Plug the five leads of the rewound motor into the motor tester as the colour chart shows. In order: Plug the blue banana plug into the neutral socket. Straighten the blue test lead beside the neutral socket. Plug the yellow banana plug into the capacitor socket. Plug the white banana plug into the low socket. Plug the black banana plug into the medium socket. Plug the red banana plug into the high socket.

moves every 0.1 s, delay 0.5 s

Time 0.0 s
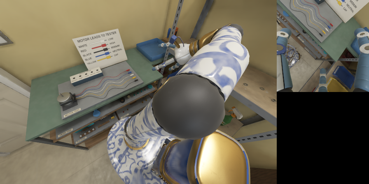C554 R532577355439566543560504580142t500418647i571541647m429541647e517534266

hold
R499500501t500506500i495497500m505497500
R497500502t500512500i490494500m510494500
R496500502t500511500i490494500m510494500
Rt500509499i491495499m509495499
Rt500506500i491495500m509495500
Rt500505500i490495500m510495500
Rt500506500i490494500m510494500
R499501500500499499500t500507500i490494500m510494500
R497503502501496496500t500508500i490494500m510494500
R492507505503489490500t500508500i491495500m509495500
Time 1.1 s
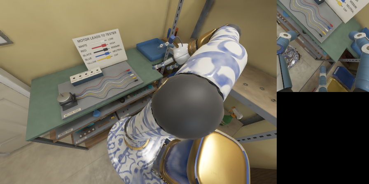C554 R531577355439566543560504580119t500432647i558534647m442534647e517534266

R487512508506481483500t500508500i496498500m504498500
R482516511508473477500t500508500i497498500m503498500
R479519514510466472500t500509500e493497514
R476520517512458468500t500502500i492496499m508496499e490496516
R474519519513449464500t500513498i479488495m521488495e490496516
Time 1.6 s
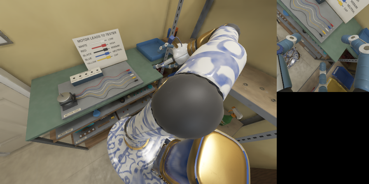C554 R530578356439568542558502581093t500441647i545526647m455526647e517534266

R472516521514442462500t500503500i498499500m502499500e489497515
R469512524514436461500t500501500i506503501m494503501
R465507527513432461500
R460501529512429461500
R454496530511428461500
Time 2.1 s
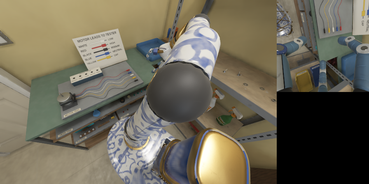C554 R519589362460589523488470595073t500452647i537521646m463521646e514532274

R449492528509431463500
R444489525508435464500
R441487520508440466500
R443487514508447469500
R449488509507455473500
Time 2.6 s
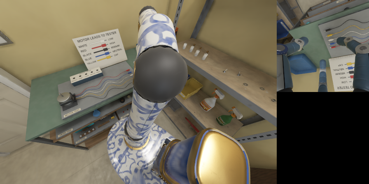C554 R504593375501598522401497516073t500455647i538522647m462522647e508531280

R456490506506464478500
R468493503504475484500
R480495501503485490500
R492498500
hold
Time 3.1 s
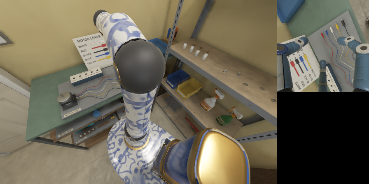C554 R475587388520583551464555425074t500455647i539522647m461522647e500530284

hold
hold
R500501500
R500506500e500506499
R500514500500499500500e500515499
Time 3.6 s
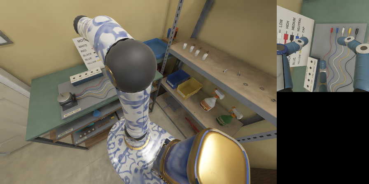C554 R459583390518574564513563423074t500455647i539522647m461522647e496530284

R501521500e500521499
R501526500e500522500
R500525500e500521501
R500522500e500520501
R500519500e500520500
R500518500e500520500
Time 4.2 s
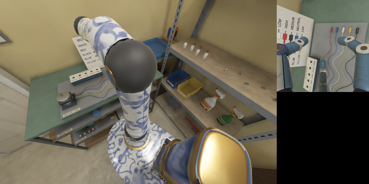C554 R459584390517574565513563424074t500455647i539522647m461522647e496532284

R500514500e500520500
R501507500e500513500
hold
hold
hold
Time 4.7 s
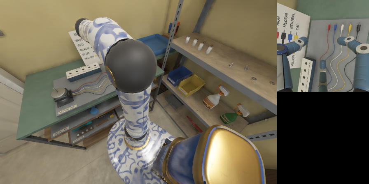C554 R459585390517574565513563424074t500455647i539522647m461522647e496530284

hold
R502509505501507501500t500502500i498499500m502499500
R504518510502515502500t500508500i493496500m507496500
R504521512502517503500t500512500i489494500m511494500
R505520512502517503500t500512500i489494500m511494500
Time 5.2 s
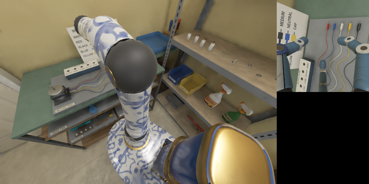C554 R460583390517574565513563424074t500455647i539522647m461522647e497530284

R505520511502516503500t500512500i489494500m511494500
R504520511503516503500t500512500i489494500m511494500
R505519512503517503500t500504500i497498500m503498500
R505520512502517503500t500509497i488493495m512493495
R505521512502516502500t500502500i498498500m502498500
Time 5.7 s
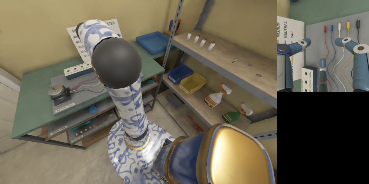C554 R461590394527574562495565424057t500464647i532518647m468518647e489531287

R505520512502516502500t500505498i493496497m507496497
R505520512502516503500t500514494i482490491m518490491
R505520511503516503500t500501501i500500501m500500501e475516517
R505519511503516503500t500507498i492495496m508495496
R505519512502517503500t500493505i510506506m490506506
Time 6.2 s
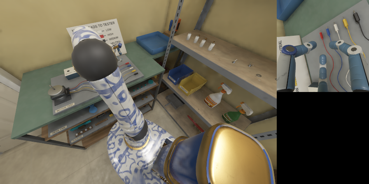C554 R464601400542573554468567433028t500477645i519511645m481511645e475535295

R506520513502517503500t500496502
R504519512502515503500
R502511506502509502500
R501504502
hold
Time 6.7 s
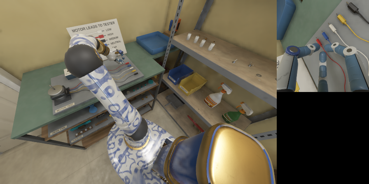C554 R467612407553573542446568450010t500485644i510506642m490506642e461543305

hold
R511507505500499500500
R520516510499498500500
R521519511
R515516508500499500500
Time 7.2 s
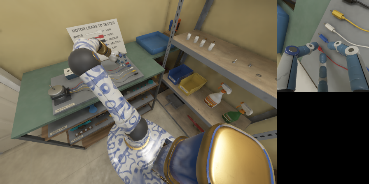C554 R469619410558574534436567463025t500480646i518510647m482510647e455551313

R509513505
R505511503
R502506501
hold
hold
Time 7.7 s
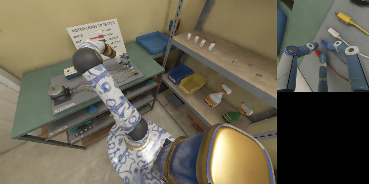C554 R476625414557575534436567461025t500480646i518510647m482510647e456552316

R500501500i498499499m501499499
Rt500507498i491495496m509495496
R500501500t500516492i479488488m520488488
Rt500525486i470483478m530483478
Rt500524484i471484475m529484475
Rt500516489
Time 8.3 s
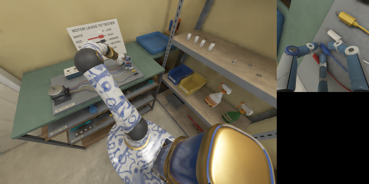C554 R478629415557574535437567461025t500480646i518510647m482510647e455553318

Rt500513491m529487476
R500499500t500512492
R500494500
R500486500500500501500
R500471500500503507500
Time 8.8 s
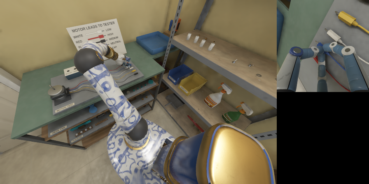C554 R478629415557575535437567461001t500495639i510502643m489502643e455553319

R501460501500507512500
R502471500500505509500
R500490500
R499499500500500501500
hold
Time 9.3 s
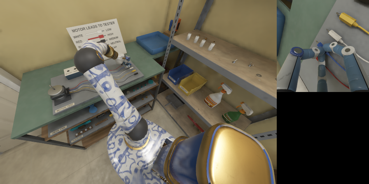C554 R478627415557575535436566461000t500497638i510502643m489502643e456552318

R498498500500501501500
R484491497500504507500
R471483493500507514500
R464480491500509517500
R461482491499509517500
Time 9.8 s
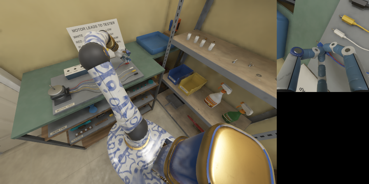C554 R478616415549581531427558465000t500497638i510503643m489502643e463548317

R460487490499509517500
R458490490499509518500
R456492489500509518500
R455494489500509518500
R455494489499509518500
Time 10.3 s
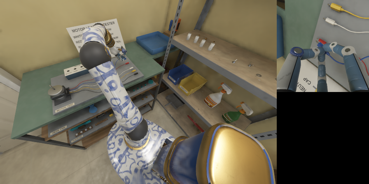C554 R467610412537588528415545473000t500497638i510502643m489502643e464547316

R455495489499509518500e496499495
R456495489500509517500
R455495488500509518500
R456496488499509518500
R455496488499509518500
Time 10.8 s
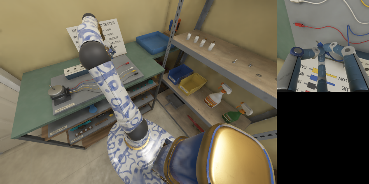C554 R444605407512596523402515488000t500497638i510503643m489502643e464546316

R455495489500509518500
R455495488500509518500
R456496488500508518500
R456496488500508518500
R456496489500509518500
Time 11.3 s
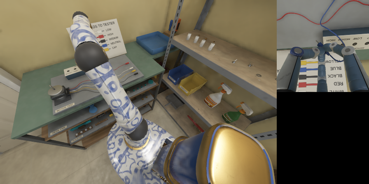C554 R418602400485596523402483505000t500497638i510503643m489502643e463545312

R456497488500509517500
R457501488500509516500
R461507490501508515500
R469514492501506512500
R477518494500504509500
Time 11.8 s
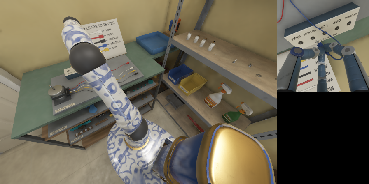C554 R391599393456586528416450522000t500497638i510503643m489502643e461544307

R482522495500503507500
R486523496500503505500
R493515498t500513492i470486475m531487475
R498505499
hold
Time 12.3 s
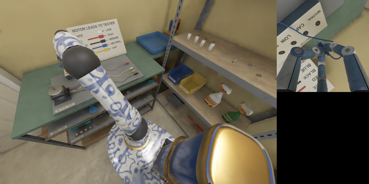C554 R371602389441573535434432532000t500497638i510503643m489502643e459544304

Rt500514491i469486474m531486473
R500500500501499501500
R499504498502498501500
R498509496503498501500
R498510496i469485473m532486473
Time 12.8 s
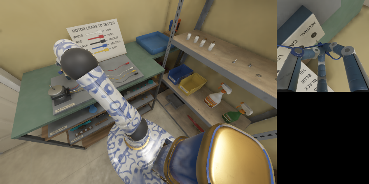C554 R365610387437569537441427535000t500497639i510502643m490502644e456546305

R500508498
R501510500
R501511500e497503501
R500508500e496502500
hold
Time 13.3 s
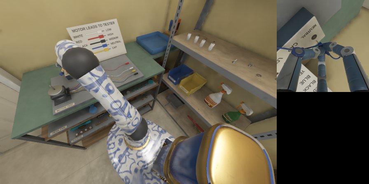C554 R364612386436567537441426531000t500497639i510503644m490502644e457545306

R500503500
hold
R500504500
R500507500
R500510499
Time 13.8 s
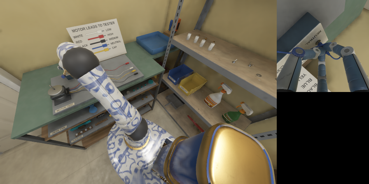C554 R364616386435566538441425531000t500498639i510503644m490502644e457546306

R500513499
R499514500t500513491i468484472m532484472
R499512500
hold
R499504500
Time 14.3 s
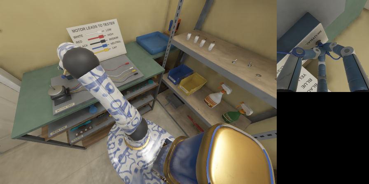C554 R364617386435566538442425530000t500499639i510503644m490503644e457546307

R499500500t500512491i468482471m533483471
R499499500
hold
R499500500
hold
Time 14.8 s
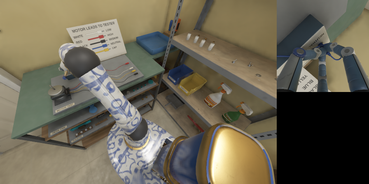C554 R364618386435565538442424530000t500500638i510505644m490504645e457546308

Ri468484472
R499501500t500506496i475488481m525489481
Rt500492504i493498495m508499495
Rt500482507i506506501m494507501
R499500500t500482507i509508502m492509502
R499498500t500486505i510509503m491510503
R500496500t500494502m493508502
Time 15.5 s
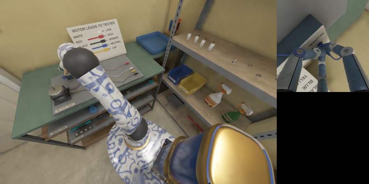C554 R364618385436567537441425531000t500499639i510503644m490503645e456546307

Rt500495502i502502501m497503501
Rm500499500
R500500501t500497501m502498500
Ri500500501
R502498500t500497501
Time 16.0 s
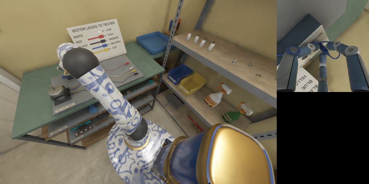C554 R364617385435567537441425531023t500482645i517510646m482511646e456546307

R512488494i500499500
R524478488500499498500
R534478489500497494500t500501500
R538485494500494489500
R539492499500493485500t500502499
R538498503500492483500
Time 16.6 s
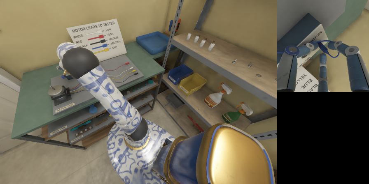C554 R366615384436567537441426531027t500478647i518511647m482511647e459544305

R536501505499492483500
R536501505499492483500
R537501505500492482500
R537501505500492482500
R536501505500492482500
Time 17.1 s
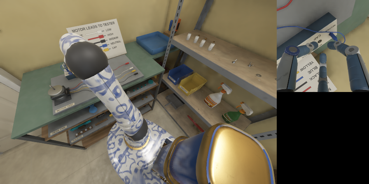C554 R386608382447578532424439523025t500479647i518510647m482511647e468538299

R536502504499492482500
R536502505500492482500
R537502505500491482500
R536502504500492482500
R536503505500492482500
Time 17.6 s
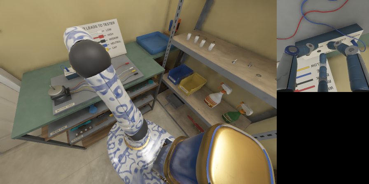C554 R405609384467591526408463512025t500480646i518510647m482511647e469538300

R536504505500492482500
R536504504500492482500
R535504504500492482500
R536504504500492482500
R537505504500492482500
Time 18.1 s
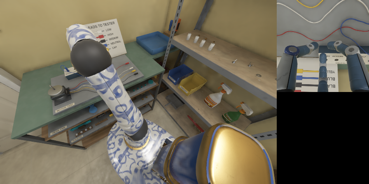C554 R426610386494597523400494497025t500480646i518510647m482511647e469538301

R536505504500492483500
R536505504500491482500e496501497
R537505504500491482500
R537506504500492482500
R537506504501492482500
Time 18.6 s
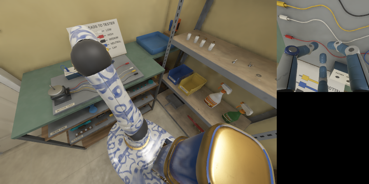C554 R446613389521595525405526482025t500480646i518510647m482511647e469539302

R537506504501492482500
R533505503500492484500
R521503502500495490500
R507501501
hold
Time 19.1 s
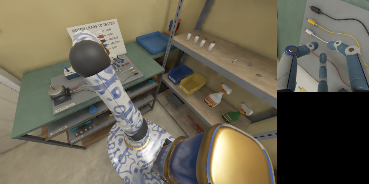C554 R467615391545584530422553468025t500480646i518510647m482511647e468538301

R500500500500500499500
R502501501
R511510506
R520520512500501500500
R521523512
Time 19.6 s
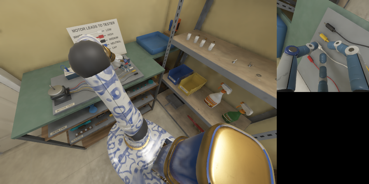C554 R479617393557575535436566461025t500480646i518510647m482511647e469538300

R517520510501501499500
R511516506
R505513503
R502507501
R501503500
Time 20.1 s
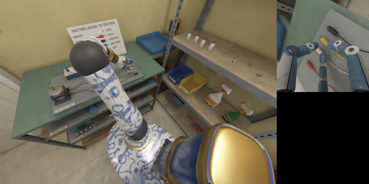C554 R484623396558574534436567462025t500480646i518510647m482511647e467540303

R501501500
Ri500501500
Rt500502500i498500500m502500500
Rt500504499i495498498m505498498
Rt500513494i483491491m517491491
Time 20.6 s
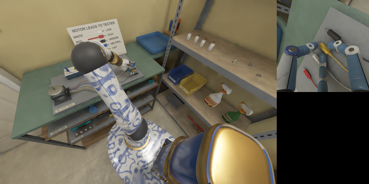C554 R488629398559573534437568463024t500480646i518509646m483509646e464543308

Rt500522488i473485481m528485481
Rt500521488i474486481m526485481
Rt500510495i480492487m520492487
Rt500491505i500504502m501503501
Rt500502500i486496493m514495492
Rt500513492i474489481m526488480
R500500500t500520486i470486474m530486474
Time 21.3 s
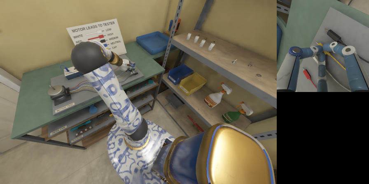C554 R489630398559574534437568463003t500493640i511502642m490502643e464543308

Ri470487475
Rt500516489
R500499500
R500494500
R500486500500501502500t500513491
